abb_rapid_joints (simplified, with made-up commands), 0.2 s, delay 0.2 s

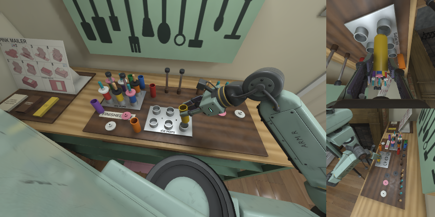R joints 79 82 -59 138 -54 82 -25, 510 64 157, 1 62 -79, -100 2 0, 34. Torso joints 612. Base. Head 26 52. Camera 224 33 514, 55 27 -79, 44 -90 0
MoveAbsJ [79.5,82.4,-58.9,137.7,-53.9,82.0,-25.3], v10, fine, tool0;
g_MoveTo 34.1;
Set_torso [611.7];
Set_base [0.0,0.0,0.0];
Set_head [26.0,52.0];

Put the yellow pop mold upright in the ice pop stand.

MoveAbsJ [74.8,74.0,-59.3,136.7,-48.0,80.7,-33.3], v200, fine, tool0;
g_MoveTo 29.4;
